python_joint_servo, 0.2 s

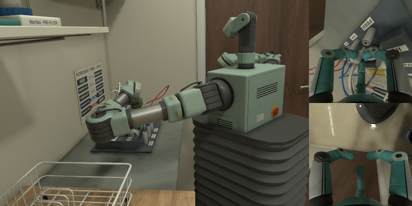R joints 102 68 -91 137 158 -127 100, 274 -311 140, -24 -5 -97, 93 25 -25, 33, tips 0 -24 133, 21 13 133, -21 12 132. L joints 68 64 -62 130 -122 83 156, 443 204 113, 32 -43 -84, -35 77 -53, 11, tips 0 12 131, 13 -7 131, -13 -4 130. Torso joints 368. Base. Camera -537 898 552, 76 -59 -27, -63 -77 -6
right.servo_j([1.781, 1.195, -1.583, 2.385, 2.760, -2.222, 1.753])
right.gripper.move(0.033)
right.move_thumb(0.000, -0.024, 0.133)
right.move_index(0.021, 0.013, 0.133)
right.move_middle(-0.021, 0.012, 0.132)
left.servo_j([1.184, 1.123, -1.077, 2.271, -2.130, 1.454, 2.721])
left.gripper.move(0.011)
left.move_thumb(0.000, 0.012, 0.131)
left.move_index(0.013, -0.007, 0.131)
left.move_middle(-0.013, -0.004, 0.130)
torso.move(0.368)
base.move(0.000, 0.000, 0.000)

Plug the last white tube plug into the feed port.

right.move_thumb(0.000, -0.025, 0.133)
right.move_index(0.021, 0.012, 0.132)
right.move_middle(-0.022, 0.012, 0.132)
left.servo_j([1.150, 1.136, -1.068, 2.274, -2.128, 1.405, 2.726])
left.gripper.move(0.000)
left.move_thumb(0.000, 0.011, 0.131)
left.move_index(-0.003, -0.002, 0.119)
left.move_middle(0.004, -0.004, 0.118)
